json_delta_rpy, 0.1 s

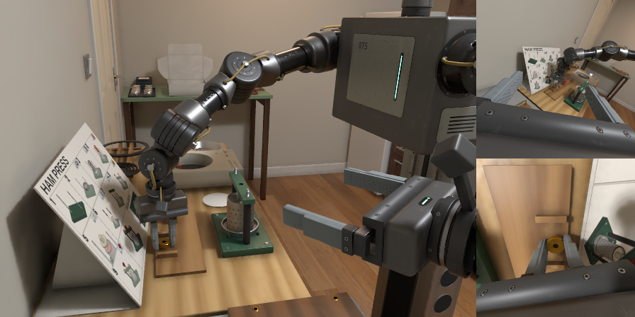R 638 -42 863, 0 0 -100, 99 12 0, 28. L 497 419 1179, 45 -89 -7, -89 -45 9, 110. Camera 715 763 1364, -29 -89 -34, -95 30 2

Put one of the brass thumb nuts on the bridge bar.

{"right": {"position": {"x": -1.2, "y": 0.6, "z": 9.7}, "grip": 0.17}}
